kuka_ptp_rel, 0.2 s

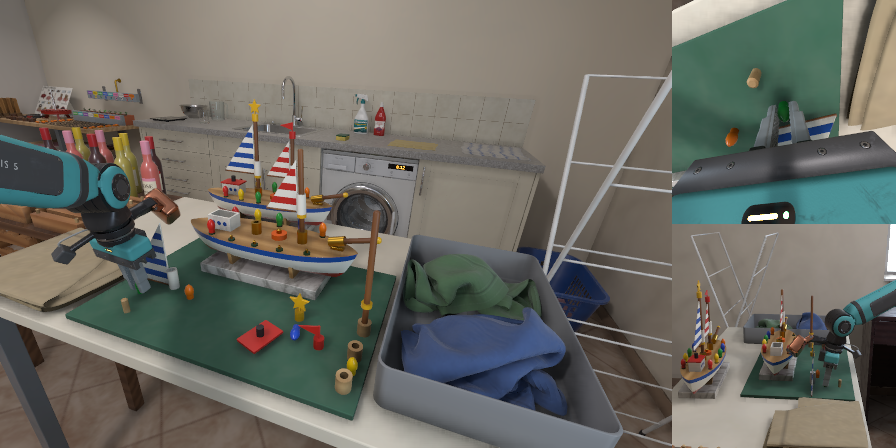R joints -23 3 111 -4 56 26, 648 240 40, 17 0 -99, 0 100 0, 16. Base. Camera 276 -338 443, 86 33 -40, 38 -92 5

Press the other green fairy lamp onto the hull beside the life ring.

PTP_REL {A1 2.74, A2 -1.89, A3 -0.32, A4 0.63, A5 2.03, A6 -3.16}
GRIP(0.1)
